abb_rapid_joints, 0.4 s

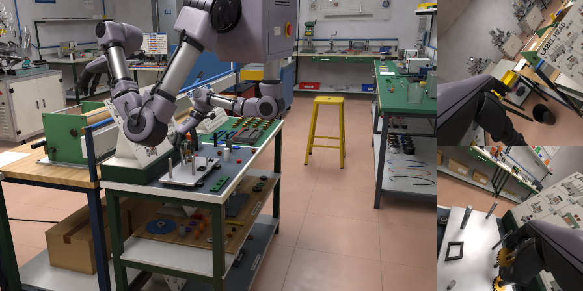R joints -6 1 105 35 -78 -60, 393 -181 896, 2 3 -100, 51 86 3, 36, tips 15 21 124, 23 72 125, 5 73 125, -12 43 56, -28 40 50. L joints 14 27 138 -160 104 -172, 438 231 1196, 13 16 -98, -99 11 -12, 96, tips 15 12 123, 26 -105 124, 5 -106 125, -16 -106 122, -40 -102 103. Torso joints 627. Base. Camera -514 1178 1424, 46 -84 -30, -88 -48 -2
T_ROB_R: MoveAbsJ [-6.0,1.4,104.8,34.6,-78.4,-59.7], vmax, fine, tool0;
T_ROB_R: g_MoveTo 36.4;
T_ROB_R: Set_thumb [15.2,21.1,124.2];
T_ROB_R: Set_index [22.8,72.3,125.3];
T_ROB_R: Set_middle [5.0,72.6,125.1];
T_ROB_R: Set_ring [-11.8,42.8,55.7];
T_ROB_R: Set_little [-27.7,40.1,50.4];
T_ROB_L: MoveAbsJ [13.9,26.6,137.7,-160.3,104.2,-171.5], vmax, fine, tool0;
T_ROB_L: g_MoveTo 96.0;
T_ROB_L: Set_thumb [15.0,12.0,123.1];
T_ROB_L: Set_index [25.9,-105.4,124.4];
T_ROB_L: Set_middle [5.0,-106.2,125.3];
T_ROB_L: Set_ring [-16.1,-106.3,121.7];
T_ROB_L: Set_little [-39.7,-102.0,103.2];
Set_torso [626.9];
Set_base [0.0,0.0,0.0];

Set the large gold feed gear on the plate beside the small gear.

T_ROB_R: MoveAbsJ [-5.3,0.9,96.9,34.4,-72.4,-64.2], vmax, fine, tool0;
T_ROB_R: g_MoveTo 21.5;
T_ROB_R: Set_thumb [16.2,36.0,121.2];
T_ROB_R: Set_index [22.8,65.3,124.3];
T_ROB_R: Set_middle [5.0,64.6,123.1];
T_ROB_R: Set_ring [-11.6,42.6,55.9];
T_ROB_R: Set_little [-27.3,39.4,50.9];
Set_base [0.1,0.2,0.0];
